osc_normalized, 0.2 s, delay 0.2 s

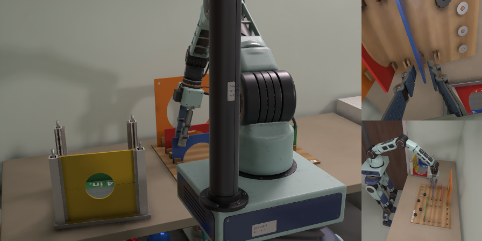R 640 -35 98, 1 22 -98, -100 3 0, 30. Base. Camera -786 460 696, 89 -31 -33, -34 -94 -2

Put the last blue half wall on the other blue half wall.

[0.000, -0.001, -0.002, 0.000, 0.000, 0.000, 1.00, 0.000, 0.000, 0.000]
